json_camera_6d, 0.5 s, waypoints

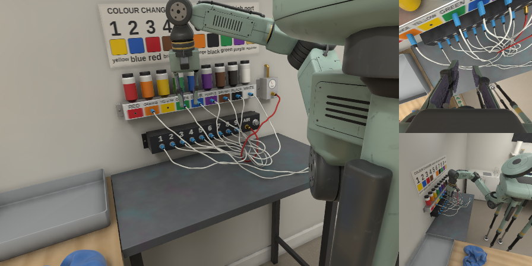R -35 -108 738, 7 86 50, 100 -9 1, 30. Base. Camera 416, -8 -94 -33
{"arm": {"position": [-0.035, -0.108, 0.738], "rotation": [-0.054, -0.495, 0.867, 0.996, -0.086, 0.013], "gripper": 0.030}, "base": [0.000, 0.000, 0.000]}

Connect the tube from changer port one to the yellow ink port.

{"arm": {"position": [0.167, -0.098, 0.730], "rotation": [0.456, -0.468, 0.756, 0.877, 0.092, -0.472], "gripper": 0.030}, "base": [0.000, 0.000, 0.000]}
